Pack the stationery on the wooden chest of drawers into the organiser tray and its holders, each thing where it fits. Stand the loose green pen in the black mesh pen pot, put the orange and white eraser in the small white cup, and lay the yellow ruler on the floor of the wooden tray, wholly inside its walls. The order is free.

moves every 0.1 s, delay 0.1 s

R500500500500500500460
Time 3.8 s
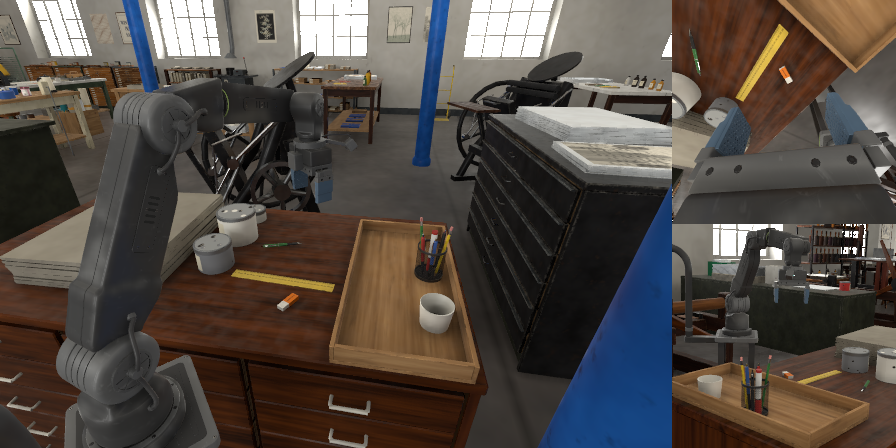C528 R485571427500600500557500418094

R499502505501498500460
R499506512501496500460
R497513526502492499500
R494520540504486499500
R491526548506483499460
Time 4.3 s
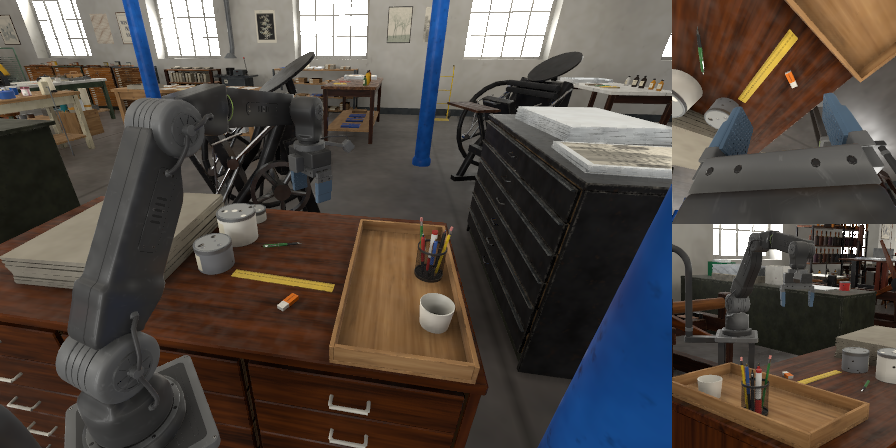C528 R483576438500600503567502426078

R489529551506482499467
R486531551506481498500
R483532551506481498500
R480533549507481498500
R478535546507481498500
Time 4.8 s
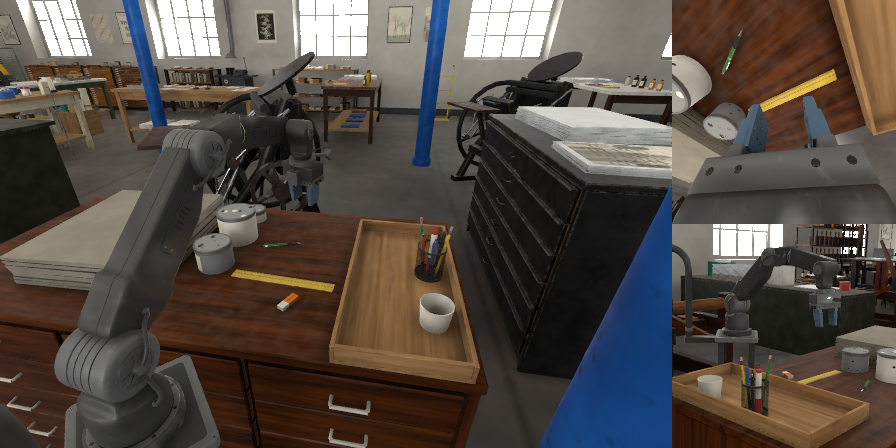C528 R475593464500599514588506453045

R476536544507481497500
R474537542506482497500
R472539539506482497500
R471541536507482497500
R469542532507482497500
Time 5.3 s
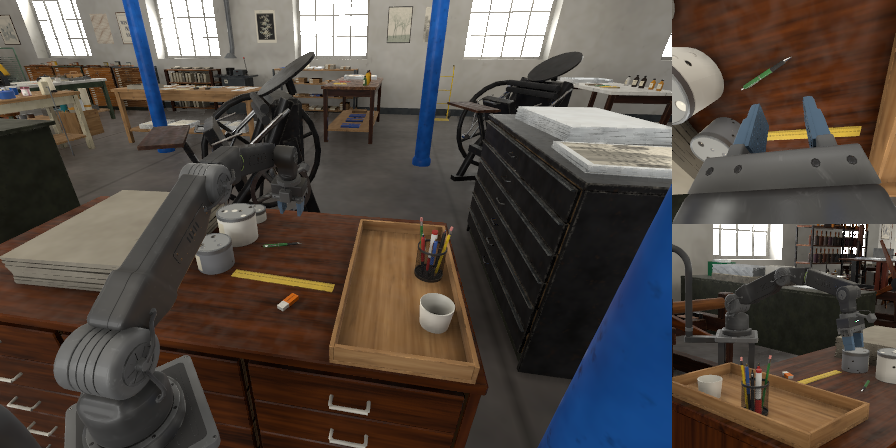C528 R461613486499597525599505486045

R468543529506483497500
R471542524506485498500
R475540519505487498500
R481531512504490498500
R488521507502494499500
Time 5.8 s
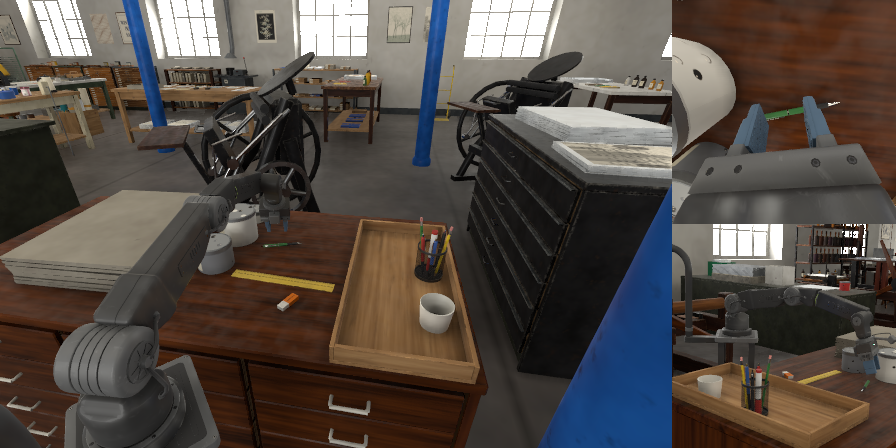C528 R447634497495594533599501512045

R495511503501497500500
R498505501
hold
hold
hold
